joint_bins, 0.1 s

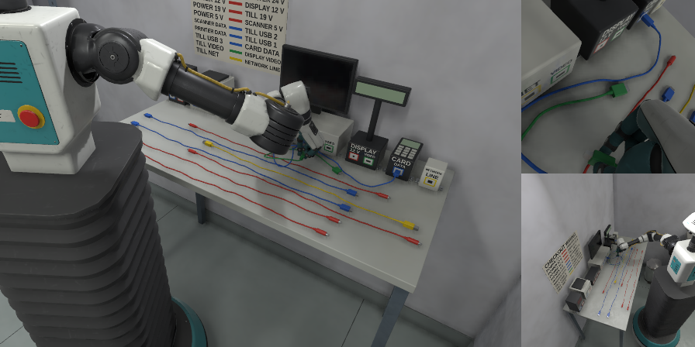R joints -15 66 95 45 -81 118, 328 -597 51, 17 27 -95, -28 -91 -31, 0, tips 16 35 124, 17 55 126, 6 45 63, -10 42 56, -22 42 51. Torso joints 433. Base. Camera -674 -466 695, 81 1 -59, 3 -100 3

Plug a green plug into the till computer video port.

132 130 130 143 125 124 1 128 128 128 128 128 128 128 128 128 128 128 128 128 128 128 128 128 128 128
